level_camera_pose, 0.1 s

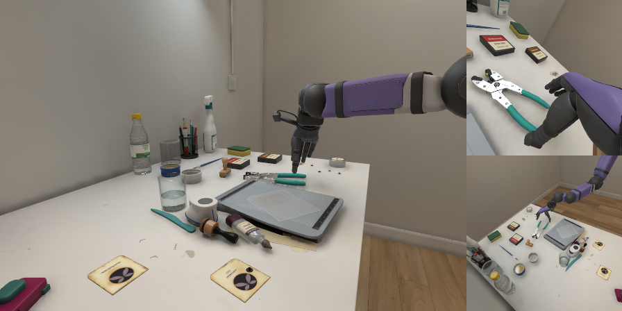R 190 219 753, -11 99 3, 24 0 97, 93, tips 15 -10 122, 21 103 119, 4 105 123, -13 105 119, -28 102 98. Base. Camera 282, 0 25 97, 100 2 0
R547555438489599503524500597093t500500500i500500500m500500500r500500500l500500500 B500500500

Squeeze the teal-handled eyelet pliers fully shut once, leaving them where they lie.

R548558439488599504528500596093
